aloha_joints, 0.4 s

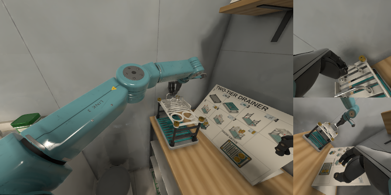R joints 120 69 -96 129 69 -48 28, 520 -197 232, 34 4 -94, 71 64 28, 36, tips 15 21 124, 24 72 125, 6 72 126. L joints 119 5 -113 38 75 -88 90, 727 214 230, 7 6 -100, -52 -85 -9, 0, tips 15 -41 124, 23 -50 125, 6 -50 125. Torso joints 208. Base. Head 34 29. Camera 187 50 507, 73 48 -49, 55 -83 0
[2.077, 0.079, -1.974, 0.657, 1.305, -1.533, 1.565, 0.00, 0.015, -0.041, 0.124, 0.023, -0.050, 0.125, 0.006, -0.050, 0.125, 2.101, 1.200, -1.679, 2.257, 1.200, -0.844, 0.489, 0.38, 0.015, 0.021, 0.124, 0.024, 0.072, 0.125, 0.006, 0.072, 0.126, 0.208, 0.000, 0.000, 0.000, 0.588, 0.511]

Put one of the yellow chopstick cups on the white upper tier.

[2.076, 0.078, -1.973, 0.656, 1.305, -1.533, 1.565, 0.58, 0.015, -0.007, 0.124, 0.024, -0.084, 0.126, 0.007, -0.083, 0.125, 2.101, 1.200, -1.679, 2.257, 1.200, -0.844, 0.489, 0.37, 0.015, 0.021, 0.125, 0.024, 0.072, 0.126, 0.006, 0.072, 0.126, 0.208, 0.000, 0.000, 0.000, 0.588, 0.511]
